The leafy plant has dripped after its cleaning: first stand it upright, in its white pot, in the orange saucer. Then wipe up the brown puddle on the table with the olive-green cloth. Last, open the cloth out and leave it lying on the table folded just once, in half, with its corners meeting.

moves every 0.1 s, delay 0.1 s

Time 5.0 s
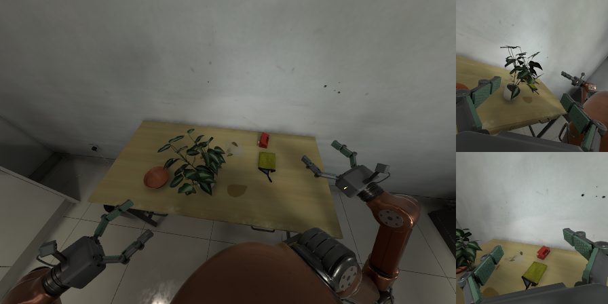C553 R585613339455507589589497545138e623680233 L434620281567507574573474437138e393683177

hold
L500505504500501501500
L501512511500504503500
L501523521501507505500
L500532530501510507500
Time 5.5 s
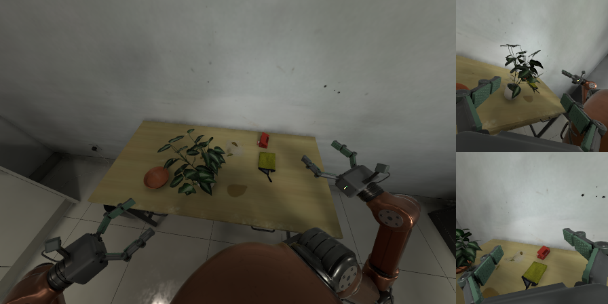C553 R585613339455507589589497545138e623680233 L434623284568508572572476435138e394683179

L500540537501512509500
L500543539501513510500
L501544540501513511500
L501544540500512511497
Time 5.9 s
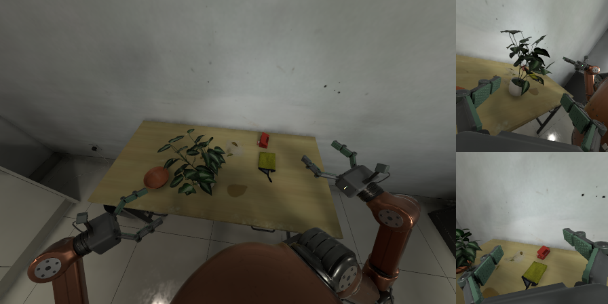C553 R585613339455507589589497545138e623680233 L434637297578515561563484424138e394684190

L501543540500512511500
L500544540500512510497
L501543540501513510500e503488544
L503543540501513511497e504486546
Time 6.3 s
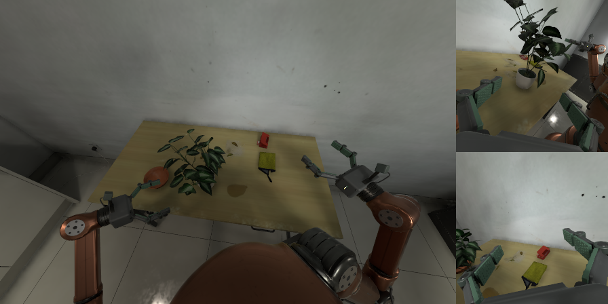C553 R585613339455507589589497545138e623680233 L434653312584524548551492414135e394681204

L513539536501511510500
L525533531500509509500
L532524523500507507500
L532515516500504505500
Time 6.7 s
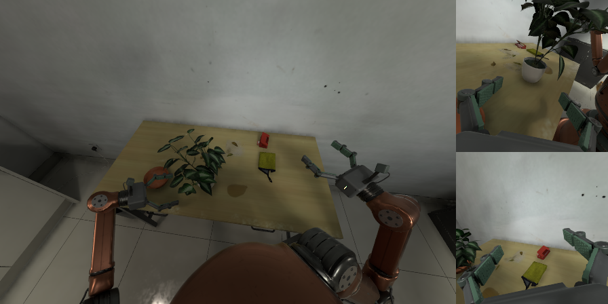C553 R585613339455507589589497545138e623680233 L440667324588533535538498407132e396677220

L522508509500502503500
L511503504
hold
hold
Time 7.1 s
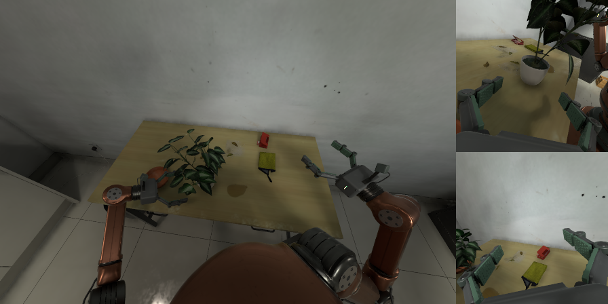C553 R585613339455507589589497545138e623680233 L447670328587537532535500406132e399676226

hold
L508502503501500500496
L517504508500500500492
L530508513
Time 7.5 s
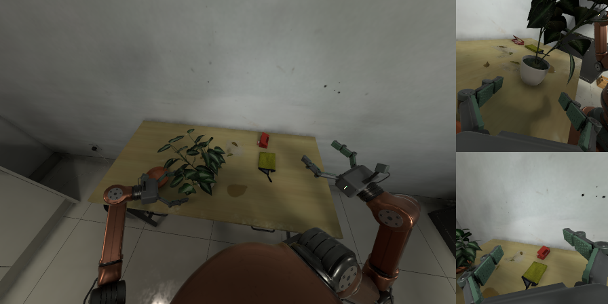C553 R585613339455507589589497545138e623680233 L448670328587536532535500406130e399676226

L536509516500500500493
L538509515
L536506513500499500495
L533502510e516505510
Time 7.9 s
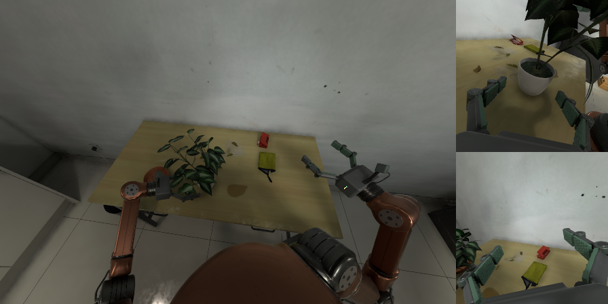C553 R585613339455507589589497545138e623680233 L461673334587536532534500406119e404678230

L529499508500500500497e514504509
L526498505e512503508
L521498504e509502506
L514498502
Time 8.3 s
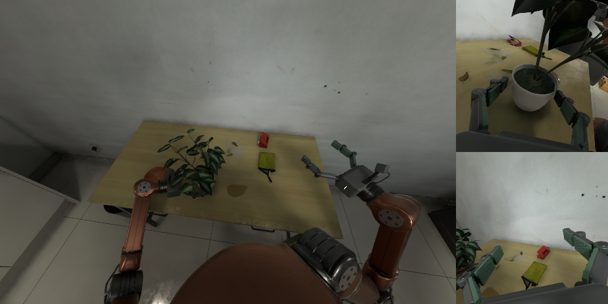C553 R585613339455507589589497545138e623680233 L471674337587537532535499406113e410679234

hold
L501500500
L499500500500500500474
hold
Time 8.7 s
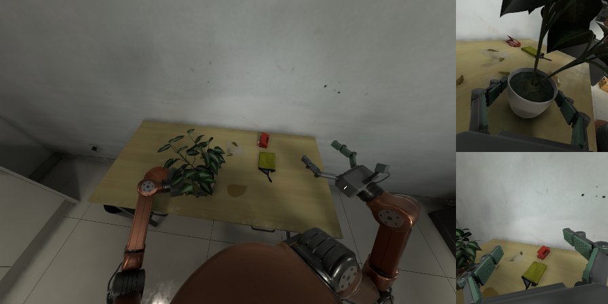C553 R585613339455507589589497545138e623680233 L474673337587536532535500406113e411680235

hold
L500500500
hold
hold
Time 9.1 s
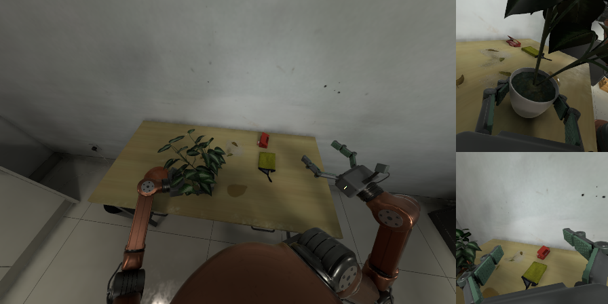C553 R585613339455507589589497545138e623680233 L474673337587537532535500406090e411680235

hold
hold
L500500500500499500496
hold
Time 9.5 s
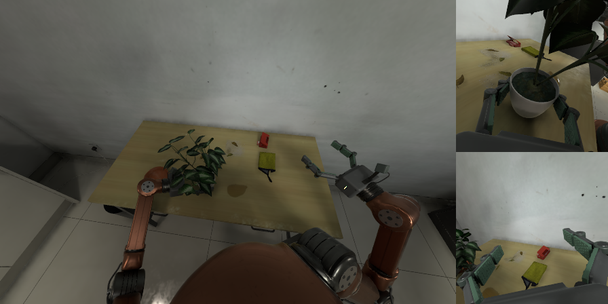C553 R585613339455507589589497545138e623680233 L474673337587536532535500406090e411680235

hold
hold
hold
hold
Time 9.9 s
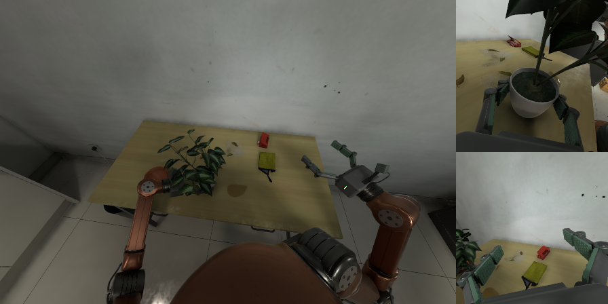C553 R585613339455507589589497545138e623680233 L474673337587537533535499406090e411680235

L499492500
L497482500
L493470501
L488465501
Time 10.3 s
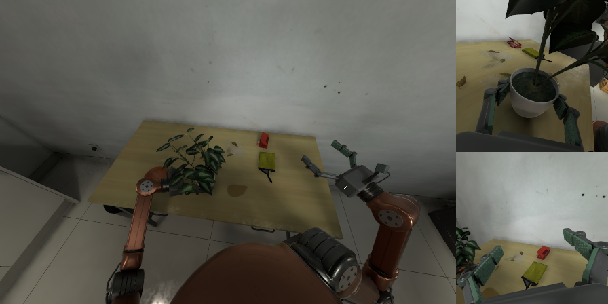C553 R585613339455507589589497545138e623680233 L473670337587537533535499407090e411679235

L475470502501497500500
L463479504501493500500
L452490506500489500500
L448496507500488500500
